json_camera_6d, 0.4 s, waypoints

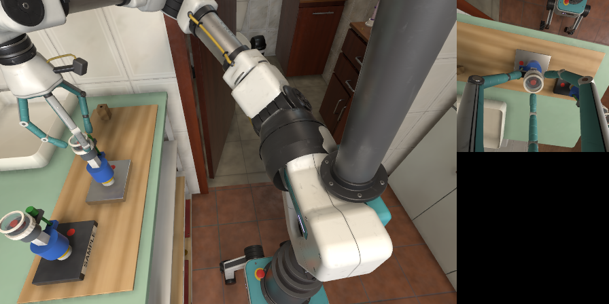R -342 -27 547, 1 64 77, -23 75 -62, 54, tips 0 -34 199, 29 17 199, -28 17 199. Base. Camera 1458, -1 -64 -77
{"arm": {"position": [-0.342, -0.027, 0.547], "rotation": [0.974, 0.165, -0.155, -0.226, 0.752, -0.619], "gripper": 0.054, "thumb": [0.000, -0.034, 0.199], "index": [0.029, 0.017, 0.199], "middle": [-0.028, 0.017, 0.199]}, "base": [0.000, 0.000, 0.000]}

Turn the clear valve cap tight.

{"arm": {"position": [-0.341, -0.027, 0.547], "rotation": [0.706, -0.551, 0.446, 0.708, 0.536, -0.459], "gripper": 0.054, "thumb": [0.000, -0.034, 0.199], "index": [0.029, 0.017, 0.199], "middle": [-0.028, 0.017, 0.199]}, "base": [0.000, 0.000, 0.000]}
